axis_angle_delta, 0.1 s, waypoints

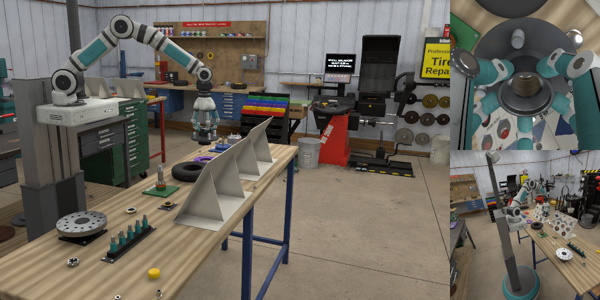R 624 265 289, 0 0 -100, 97 -23 0, 51, tips 0 -31 145, 31 -10 145, 20 28 146, -20 28 145, -31 -10 145. Base. Camera 1410 -1301 670, -38 88 -27, 92 40 1

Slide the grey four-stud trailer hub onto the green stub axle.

position: -1.8 -1.8 0.1; rotation: 0.02 -1.00 0.07 0.1; gripper: 3.6; thumb: 0.0 4.0 -3.0; index: -5.1 1.7 -4.9; middle: -3.3 -4.6 -5.0; ring: 3.2 -4.4 -4.8; little: 5.1 1.6 -4.7
base: 0.0 0.0 0.0
